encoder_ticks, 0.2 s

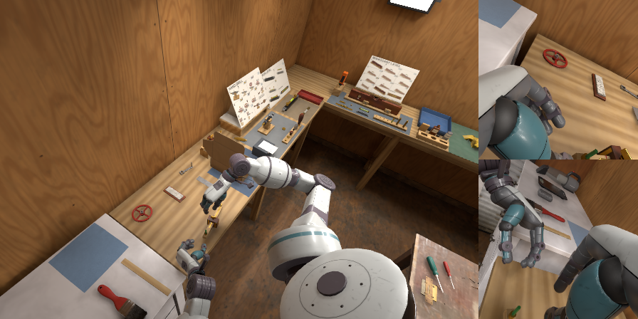R joints -33 49 70 133 102 -68 -32, 363 -499 203, 17 10 -98, 80 57 19, 11, tips 21 36 153, 23 81 155, 9 54 93. L joints 75 12 -83 120 26 -56 113, 419 -365 114, -35 -76 -55, -94 30 18, 36, tips 21 -30 153, 30 -86 155, 6 -86 154. Torso joints 483. Base. Camera 370 128 1191, -11 -69 -72, -99 5 11
1674,2603,2846,3559,3213,1272,1680,11,21,36,153,23,81,155,9,54,93,2904,2188,1099,3410,2343,1405,3333,36,21,-30,153,30,-86,155,6,-86,154,483,0,0,2048

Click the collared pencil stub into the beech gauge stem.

done
